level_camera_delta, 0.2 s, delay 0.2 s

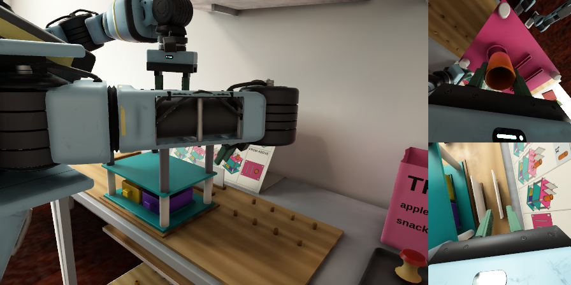R 40 307 839, -38 87 32, 63 -1 77, 30. L -98 116 705, 0 100 0, -99 0 16, 51. Base. Camera 417, 1 29 96, 100 -5 0

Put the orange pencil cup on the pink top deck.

R500499500 L508504498499500499491 B500500500
